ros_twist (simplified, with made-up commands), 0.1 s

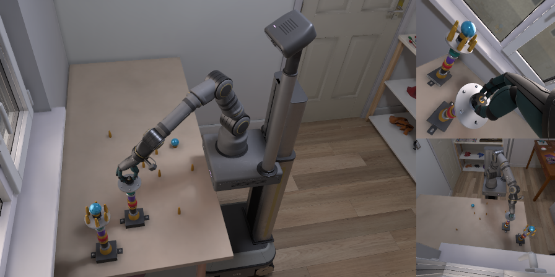R 520 203 276, -2 1 -100, 100 -6 -2, 23, tips 11 22 104, 20 58 105, 5 57 104. Base. Camera 467 1190 1453, -17 -69 -70, -98 19 5

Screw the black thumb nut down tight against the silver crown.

twist: {linear: {x: -0.002, y: 0.001, z: 0.010}, angular: {x: 0.01, y: 0.06, z: -1.95}}
gripper: {position: 0.008}
thumb: {thumb_x: 0.000, thumb_y: 0.000, thumb_z: 0.000}
index: {index_x: 0.000, index_y: 0.000, index_z: 0.000}
middle: {middle_x: 0.000, middle_y: 0.000, middle_z: 0.000}
cmd_vel: {linear: {x: 0.000, y: 0.000}, angular: {z: 0.00}}
